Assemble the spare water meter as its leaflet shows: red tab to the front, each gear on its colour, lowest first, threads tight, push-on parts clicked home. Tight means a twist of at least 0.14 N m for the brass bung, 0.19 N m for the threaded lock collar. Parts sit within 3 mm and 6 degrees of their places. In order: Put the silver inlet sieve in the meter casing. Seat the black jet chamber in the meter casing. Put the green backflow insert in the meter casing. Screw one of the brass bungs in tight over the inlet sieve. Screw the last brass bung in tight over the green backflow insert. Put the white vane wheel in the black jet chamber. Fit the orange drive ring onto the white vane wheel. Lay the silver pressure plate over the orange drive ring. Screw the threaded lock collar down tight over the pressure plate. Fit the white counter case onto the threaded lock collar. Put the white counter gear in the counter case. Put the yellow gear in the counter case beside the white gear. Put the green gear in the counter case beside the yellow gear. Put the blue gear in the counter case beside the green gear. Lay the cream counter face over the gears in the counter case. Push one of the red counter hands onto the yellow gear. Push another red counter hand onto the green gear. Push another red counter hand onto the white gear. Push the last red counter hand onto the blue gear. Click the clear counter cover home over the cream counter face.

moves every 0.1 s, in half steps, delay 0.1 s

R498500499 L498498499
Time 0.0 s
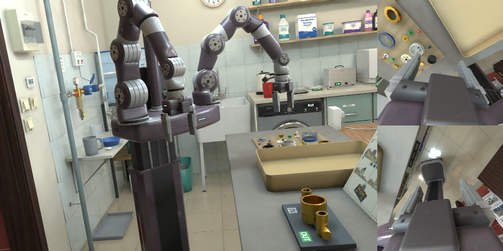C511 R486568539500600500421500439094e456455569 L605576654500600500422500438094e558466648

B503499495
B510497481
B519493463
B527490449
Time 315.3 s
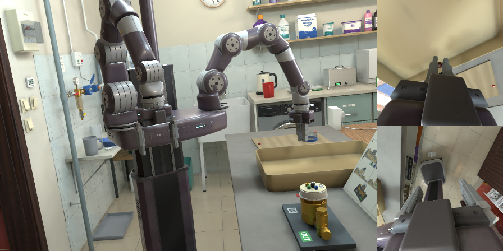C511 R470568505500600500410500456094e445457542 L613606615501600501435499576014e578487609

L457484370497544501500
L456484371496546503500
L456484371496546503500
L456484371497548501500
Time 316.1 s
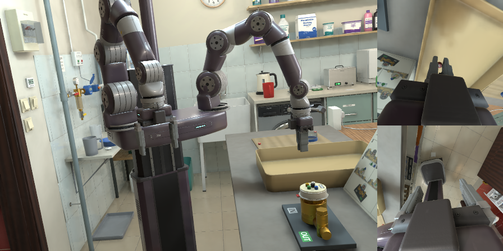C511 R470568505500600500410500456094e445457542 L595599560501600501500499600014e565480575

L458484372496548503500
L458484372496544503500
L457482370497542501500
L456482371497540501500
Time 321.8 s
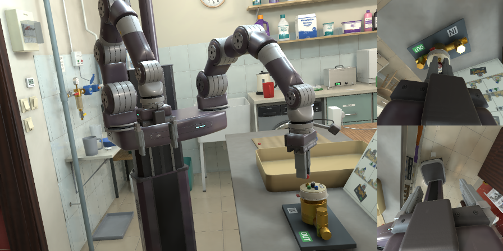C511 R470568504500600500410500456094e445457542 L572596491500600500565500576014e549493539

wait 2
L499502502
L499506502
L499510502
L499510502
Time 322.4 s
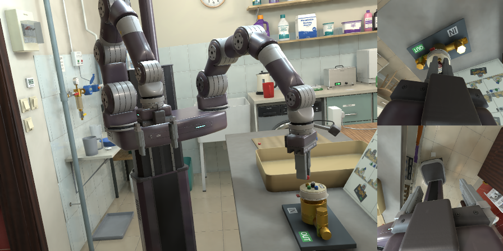C511 R470568504500600500410500456094e445457542 L572597491500600500565500576014e550494539

L499508502
L499506502
L499506502
L499504502
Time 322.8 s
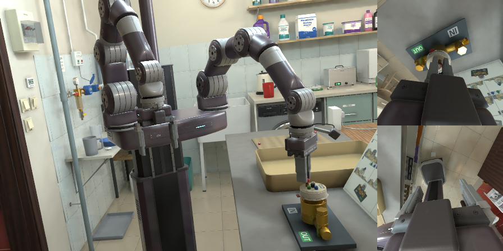C511 R470568504500600500410500456094e445457542 L572600491500600500565500576014e550496538

L499504502
L499504502
L499502502
hold
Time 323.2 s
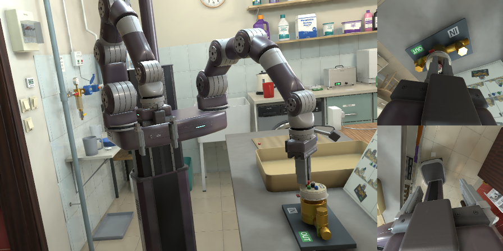C511 R470568504500600500410500456094e445457542 L572601491500600500565500576014e550496538

hold
L499504502
L499510502
L499512502
L498514504
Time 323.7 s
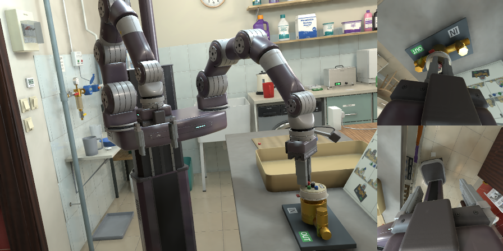C511 R470568505500600500410500456094e445457542 L572601490500600500565500576014e550497538

L498514504
hold
hold
hold
L498506504
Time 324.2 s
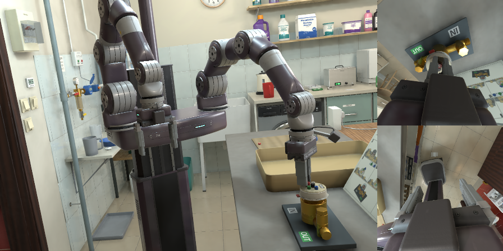C511 R470568505500600500410500456094e445457542 L572602490500600499565500576014e550497538

L498500504502500501510
L501500503502500501506
hold
L498496504
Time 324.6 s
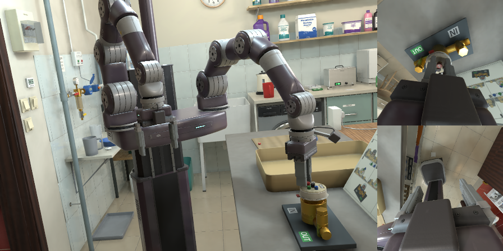C511 R470568504500600500410500456094e445457542 L572602490500600500565500576020e550497538

L497492505
L499472506
L502454517500498500500
L516464556500490500500
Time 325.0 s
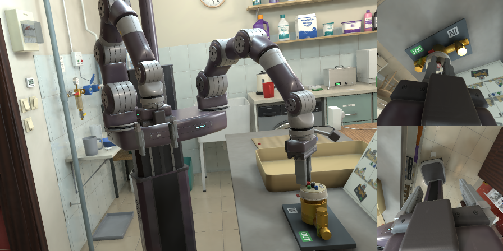C511 R470568504500600500410500456094e445457542 L572598491500600500565500576020e550493540

L528488598500480500500
L536502622500470500500
L537508628500464500500
L537510628502456501500
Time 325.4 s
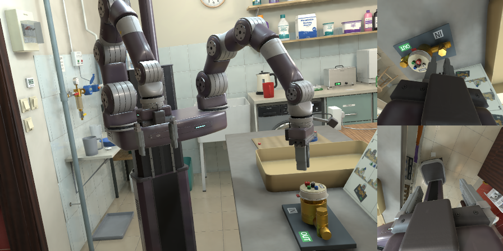C511 R470568505500600500410500456094e445457542 L579596512500600499550501586020e554484552

L536512627503448499500
L536512627503440499500
L537512628503438499507
L537512628503436499500
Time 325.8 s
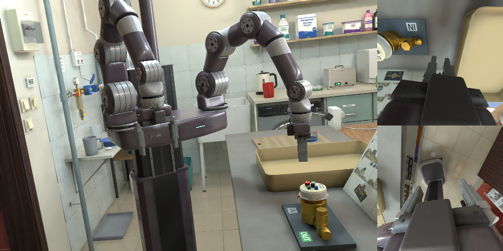C511 R470568504500600500410500456094e445457542 L588598539500600499512501599020e561481566

L538510626503432499500
L536510627502430501500
L533510628503430499500
L530512628503430499500
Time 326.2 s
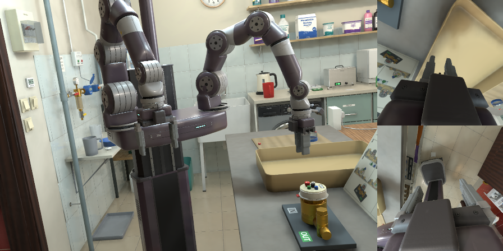C511 R470568505500600500410500456094e445457542 L597601566499600499463501593027e569481581

L525512630503430499500
L517512633503428499500
L511510632504428500500
L502510632504430500500
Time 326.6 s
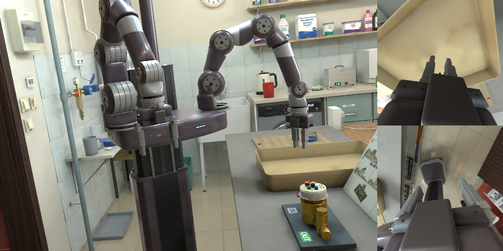C511 R470568505500600500410500456094e445457542 L602604594500600498421501561027e573482599

L495510631503432499500
L488512631503432499500
L481510632504432500500
L477510630504432500500
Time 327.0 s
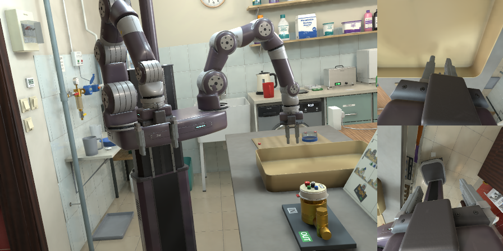C511 R470568505500600500410500456094e445457542 L601606622500600499401500514027e573485617

L477510630502432501500
L476512629502434501500
L475510631504436500500
L476510629504438500500
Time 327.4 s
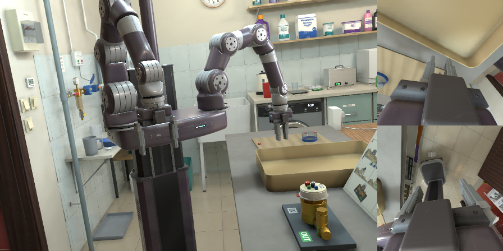C511 R470568505500600500410500456094e445457542 L597609650500600499406500465027e569490635

L476510629502440501500
L477510630502442501500
L477510630502446501500
L477510630504452502500
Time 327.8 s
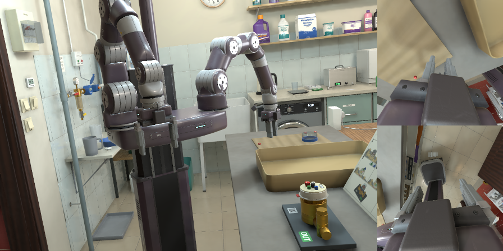C511 R470568505500600500410500456094e445457542 L592612678500600499431499428027e564498651

L476510629504458500500
L477514628503466499500
L478518620503474499500
L483528588503484499500
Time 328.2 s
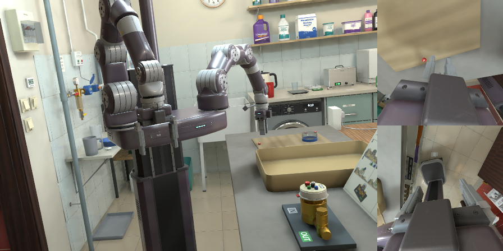C511 R470568505500600500410500456094e445457542 L588615706500600498454499411027e559513664

L489536551504492500500
L495526522504496500500
hold
hold
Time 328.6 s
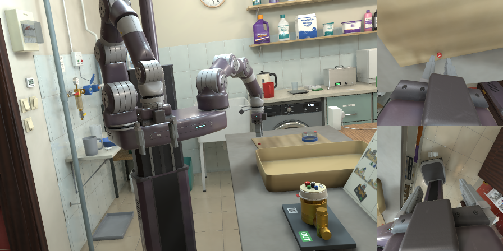C511 R470568505500600500410500456094e445457542 L586621716500600500460500408027e558522667

L499498497500500500500
hold
hold
hold
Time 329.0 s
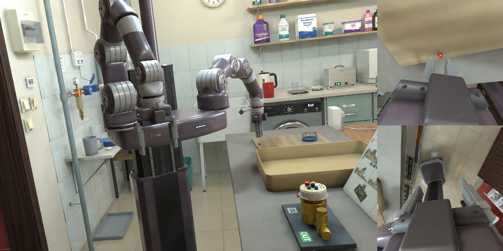C511 R470568505500600500410500456094e445457542 L586621716500600499460500408027e558522667

hold
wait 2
L500496496
L501496494
hold
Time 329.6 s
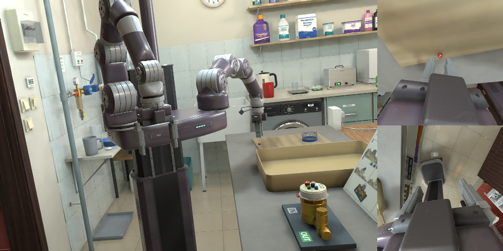C511 R470568505500600500410500456094e445457542 L586620716500600500460500408027e558521667

hold
hold
L502514496
L504530497
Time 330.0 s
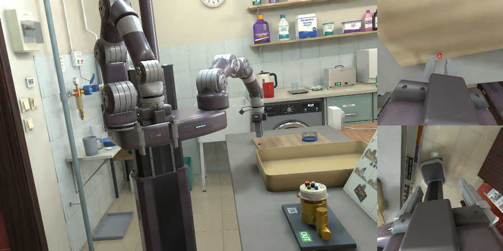C511 R470568505500600500410500456094e445457542 L587622715500600500460500408027e558523667

L504538497
L504536497
L502528496
L502518496
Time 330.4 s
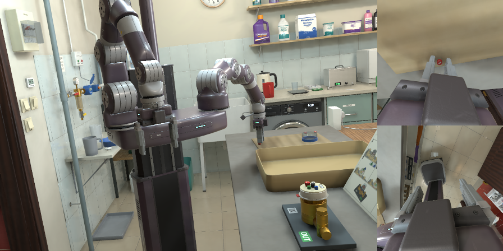C511 R470568505500600500410500456094e445457542 L587630715500600499460499408027e559530667

L501508498503502499500
hold
L499498497500500500500
hold
